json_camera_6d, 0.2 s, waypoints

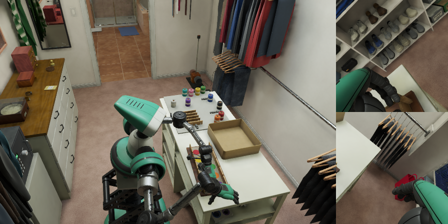R 254 415 1127, 0 80 60, 97 -14 19, 96, tips 15 -12 123, 21 106 124, 4 106 125, -13 107 122, -28 104 102. L 224 441 1449, 1 78 63, -16 -62 77, 11, tips 15 -33 124, 23 -58 124, 6 -59 125, -10 -40 66, -21 -39 59. Base. Camera 1293, 0 -80 -60
{"right": {"position": [0.254, 0.415, 1.127], "rotation": [-0.241, -0.583, 0.776, 0.970, -0.144, 0.194], "gripper": 0.096, "thumb": [0.015, -0.012, 0.123], "index": [0.021, 0.106, 0.124], "middle": [0.004, 0.106, 0.125], "ring": [-0.013, 0.107, 0.122], "little": [-0.028, 0.104, 0.102]}, "left": {"position": [0.224, 0.441, 1.449], "rotation": [-0.987, 0.105, -0.121, -0.160, -0.620, 0.768], "gripper": 0.011, "thumb": [0.015, -0.033, 0.124], "index": [0.023, -0.058, 0.124], "middle": [0.006, -0.059, 0.125], "ring": [-0.010, -0.040, 0.066], "little": [-0.021, -0.039, 0.059]}, "base": [0.000, 0.000, 0.000]}

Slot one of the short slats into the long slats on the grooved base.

{"right": {"position": [0.255, 0.416, 1.128], "rotation": [-0.241, -0.583, 0.776, 0.970, -0.143, 0.194], "gripper": 0.096, "thumb": [0.015, -0.012, 0.123], "index": [0.021, 0.106, 0.124], "middle": [0.004, 0.106, 0.125], "ring": [-0.013, 0.107, 0.122], "little": [-0.028, 0.104, 0.102]}, "left": {"position": [0.224, 0.434, 1.446], "rotation": [-0.987, 0.112, -0.113, -0.158, -0.629, 0.761], "gripper": 0.015, "thumb": [0.015, -0.033, 0.124], "index": [0.024, -0.064, 0.126], "middle": [0.006, -0.062, 0.126], "ring": [-0.010, -0.040, 0.066], "little": [-0.021, -0.039, 0.059]}, "base": [0.000, 0.000, 0.000]}
